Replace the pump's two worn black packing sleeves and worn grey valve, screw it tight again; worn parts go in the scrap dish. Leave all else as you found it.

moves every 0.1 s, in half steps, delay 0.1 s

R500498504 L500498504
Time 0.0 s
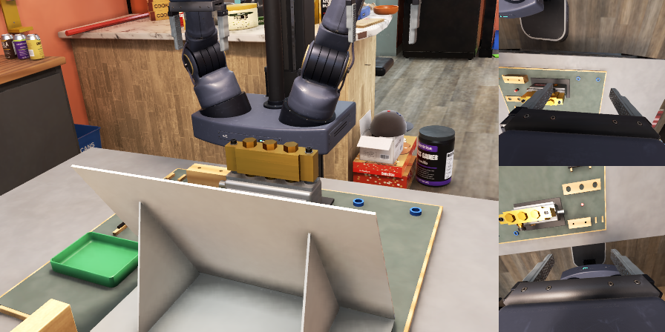C524 R474554531500600500412500548110e466506608 L567552505500600500588500452110e576503582

B500504500
B502514501
B504526503
B505538504
R504500498 B506549505
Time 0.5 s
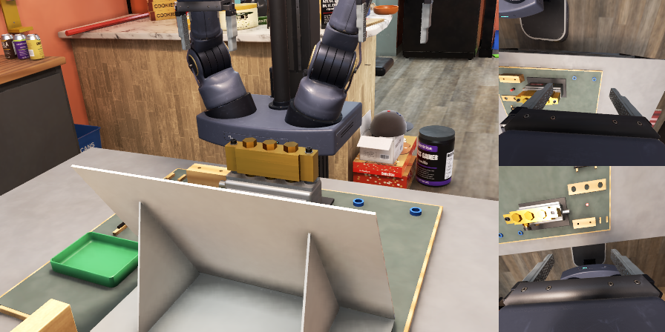C524 R480554526500600500412500547110e471506604 L573552501500600500588500453110e581503579

B506555505
B507561506
B507562506
B507558506
B506553505
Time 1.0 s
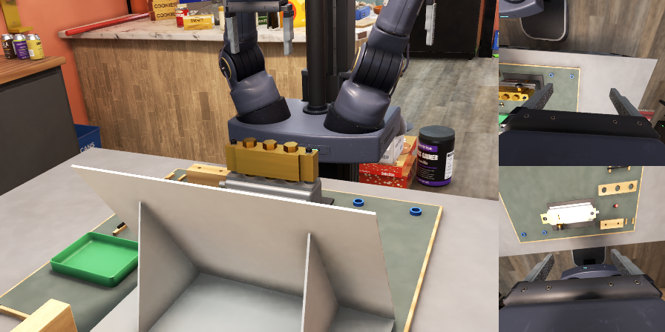C524 R509554507500600500411500545110e496506586 L603552483500600500589500454110e607503563

B505545504
B504534503
B503521502
hold
hold
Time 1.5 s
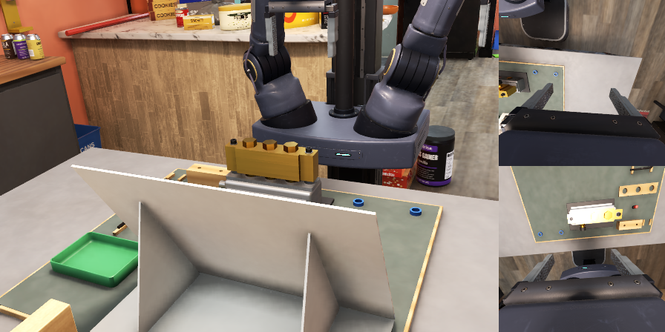C524 R526554496500600500410500544110e514506573 L620552474500600500590500456110e626503552

L498498504
hold
hold
hold
hold
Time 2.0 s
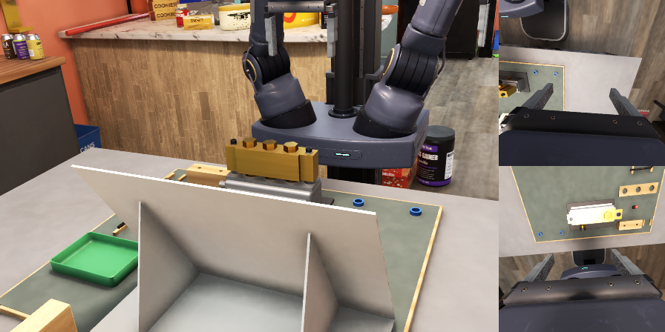C524 R526554496500600500410500544110e515506573 L620552474500600500590500455110e626503552

R496500504500504500460 L494500503500504500460
R486508503500520500460 L474506503500524500460
R474520501500542500460 L449514503500548500460
R458530502498566500500 L421522504498572500460
R445540503498584500460 L399530506498594500460
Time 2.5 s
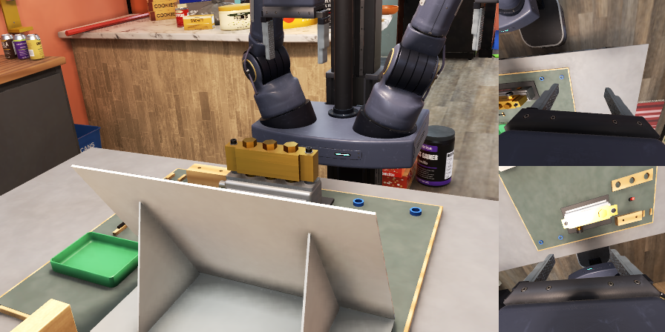C524 R522557496500600500423500564100e514506573 L612555474500600500575500434081e626503551

R440542502500592500460 L393532506500602500460
R440542500500594500460 L393532506500602500460
R438544500500598500460 L389532505500606500465
R438544502500598500460 L389532507500606500500
R440542502500592500466 L391532506500604502500
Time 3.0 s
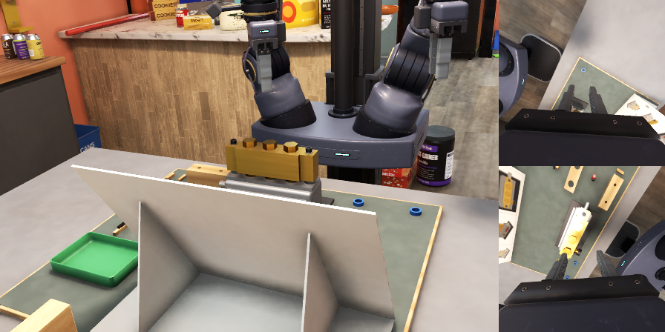C524 R505569495500600500501500600048e514506574 L582564475501600500487500401023e622503544

R446538501498586500500e511508485 L393534506500602502500
R454534502498574502500 L393532506500602500500
R460530502500566502500 L389532505500606502500
R466524503500554500500 L393532504500602502500
R470520501500546500500 L397532506500598502500
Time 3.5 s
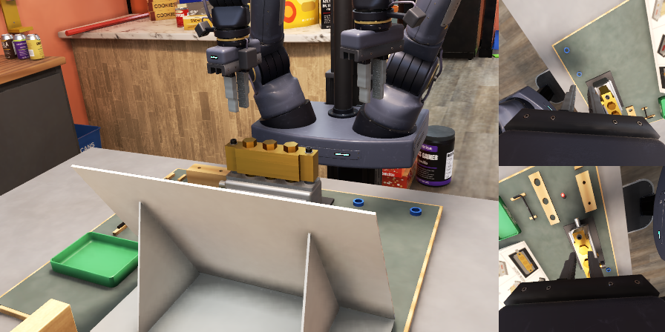C524 R492579495500600500568500573022e516508570 L553574476500600500410500457022e613507529

R478514502500534500500 L411526505498586502500
R486510503500524500500 L421524504498576502500
R494504503500512500500 L435520504500564500500
L445516505500552500500
R500498502 L459510504500538502500
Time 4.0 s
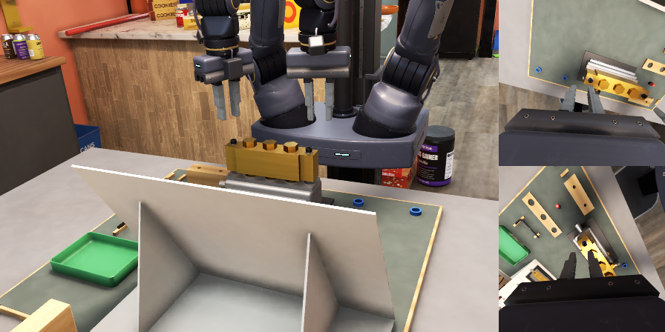C524 R488583495500600500583500555022e516510567 L530581476501600500404500528022e599514516

L472508503500528502500
L486504501498514500500
L496500502
hold
hold
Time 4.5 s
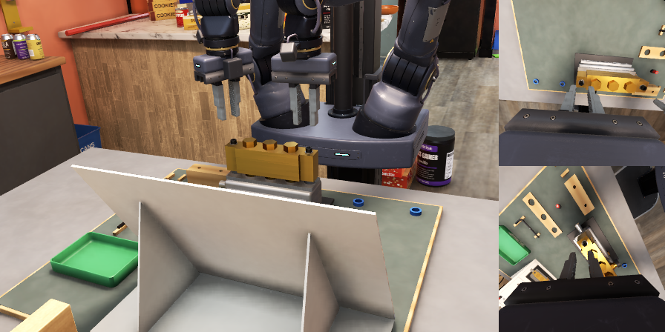C524 R488582495500600500583500555022e516510567 L525582477500600500410501544022e595517512

hold
hold
R502498504 L502498504
hold
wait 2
R501516506 L503516506
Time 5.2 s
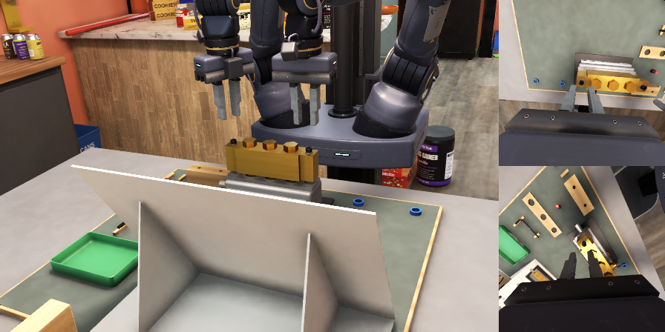C524 R488582495500600500583500556022e516509567 L525582477500600500410500544022e595516513

R503534510 L505534511
R503542512 L505540513
R503540510 L503540510
R503536508 L501536506
R502532504 L502532504
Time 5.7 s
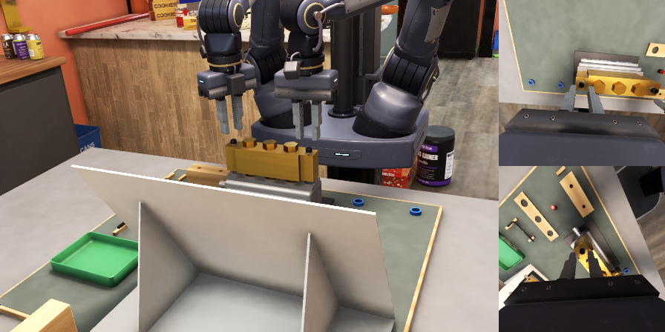C524 R488592497500600500583500556022e517510567 L526592479500600500410500544022e596517512

R500524502 L502524502
R500516502 L500516502
R500508502 L500506502
hold
hold
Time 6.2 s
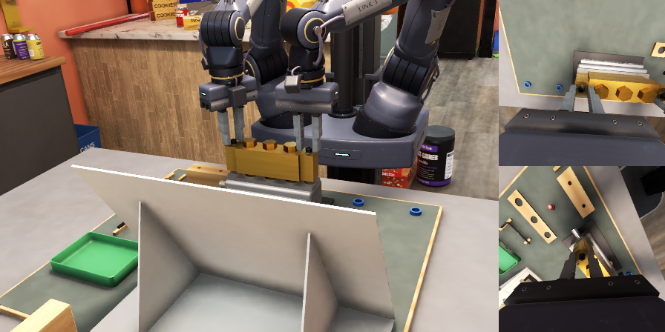C524 R488597497500600500583500556022e517511565 L526597479500600500410500544022e595518511

hold
R500498502498500500478 L500500502500500500478
hold
R500498502500500500500
hold
R500498502
